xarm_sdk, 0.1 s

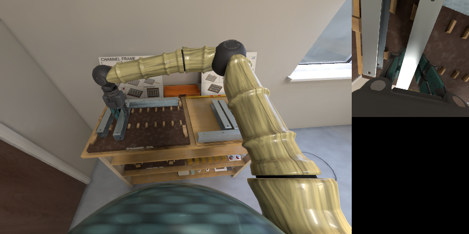R 588 297 94, 0 2 -100, 10 -99 -2, 35. Base. Head 0 46. Camera 131 0 554, 70 0 -72, 0 -100 0
arm.set_servo_cartesian([587.6, 297.5, 93.8, -178.7, 0.1, 5.7])
arm.set_gripper_position(262)
base.move(0.0, 0.0, 0.0)
head.move(0.0, 45.8)

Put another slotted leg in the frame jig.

arm.set_servo_cartesian([591.0, 296.8, 81.6, -178.7, 0.0, 5.7])
arm.set_gripper_position(0)
